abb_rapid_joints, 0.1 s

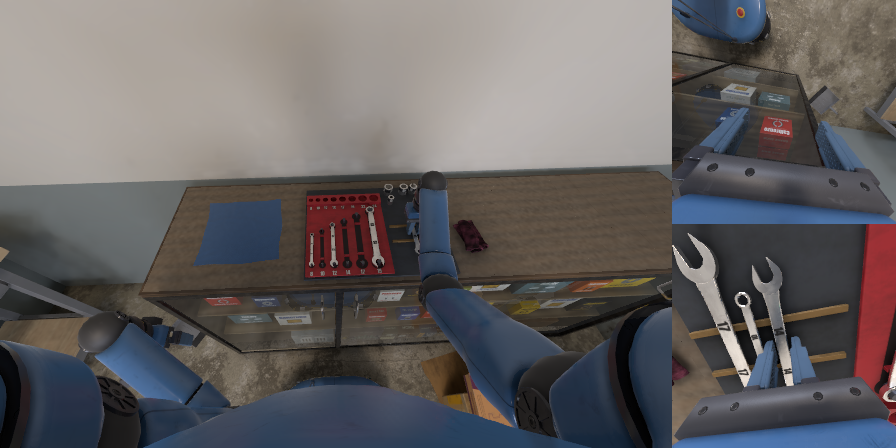R joints 10 32 73 0 -105 -10, 610 -306 1023, 0 0 -100, 0 100 0, 22. L joints 54 -8 123 6 -111 -52, 278 449 1003, 12 0 -99, 0 100 0, 94. Torso joints 825. Base. Camera 105 -3 1743, 60 -3 -80, -5 -100 0
T_ROB_R: MoveAbsJ [9.6,31.8,73.2,-0.3,-105.2,-9.7], vmax, fine, tool0;
T_ROB_R: g_MoveTo 22.1;
T_ROB_L: MoveAbsJ [53.9,-8.1,123.0,6.0,-110.6,-51.7], vmax, fine, tool0;
T_ROB_L: g_MoveTo 94.0;
Set_torso [825.2];
Set_base [0.0,0.0,0.0];

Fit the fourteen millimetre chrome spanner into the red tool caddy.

T_ROB_R: MoveAbsJ [9.7,31.8,73.2,-0.3,-105.2,-9.8], vmax, fine, tool0;
T_ROB_R: g_MoveTo 0.1;
Set_base [0.1,0.1,0.0];
